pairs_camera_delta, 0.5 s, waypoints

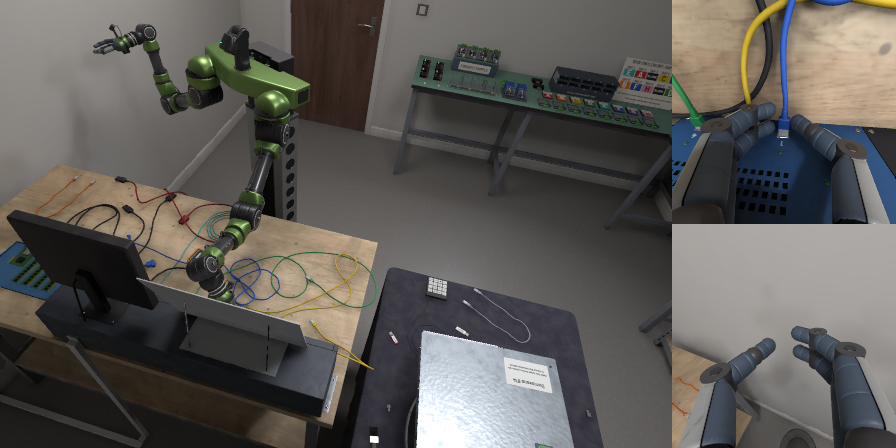R -1120 -819 1829, -97 25 1, -17 -71 69, 18, tips 0 -18 145, 12 17 147, -12 17 147. L -400 336 1338, -22 77 59, 93 36 -12, 16, tips 0 16 144, 12 -17 147, -12 -17 147. Base. Camera 2107, 8 -70 -70

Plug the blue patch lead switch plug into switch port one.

R: position x=+0 y=+0 z=+0 thumb thumb_x=+0 thumb_y=+0 thumb_z=+0 index index_x=+0 index_y=+0 index_z=+0 middle middle_x=+0 middle_y=+1 middle_z=+0 | L: position x=+5 y=-10 z=+14 rotation rx=-7.8 ry=+19.5 rz=+9.9 grip=+5 thumb thumb_x=+0 thumb_y=+3 thumb_z=+1 index index_x=+0 index_y=-1 index_z=+0 middle middle_x=+0 middle_y=-1 middle_z=+0 | base forward=+0 left=+0 turn_left=+0.0
